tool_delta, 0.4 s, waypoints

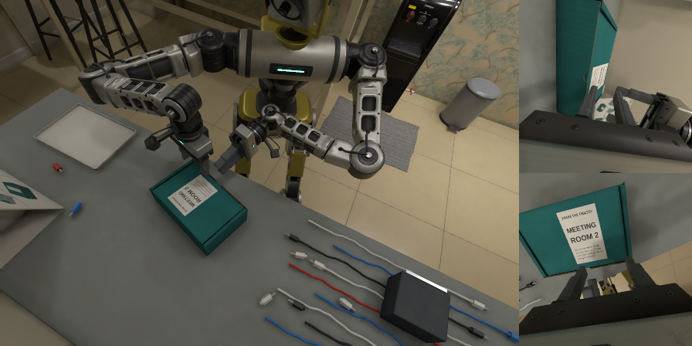R -127 588 418, 0 100 0, -73 0 68, 70. L -59 611 425, -66 28 -70, -20 -96 -20, 30. Base. Camera 1579, 7 83 56, 100 -8 0

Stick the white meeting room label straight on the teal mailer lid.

R495586469500500500500 L575545492539500500540
